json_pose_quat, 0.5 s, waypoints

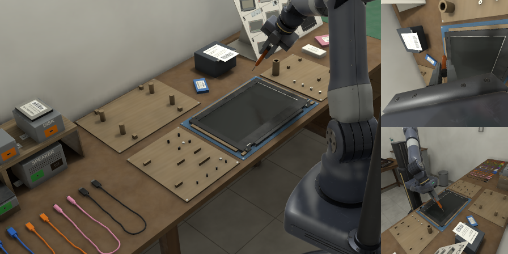R 490 -302 967, 51 3 -86, -86 -4 -51, 13. Camera -263 1010 1816, 51 -61 -60, -80 -60 -7
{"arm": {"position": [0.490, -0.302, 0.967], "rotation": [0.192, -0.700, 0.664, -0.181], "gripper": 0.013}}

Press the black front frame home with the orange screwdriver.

{"arm": {"position": [0.516, -0.420, 0.987], "rotation": [0.012, -0.657, 0.754, -0.010], "gripper": 0.000}}
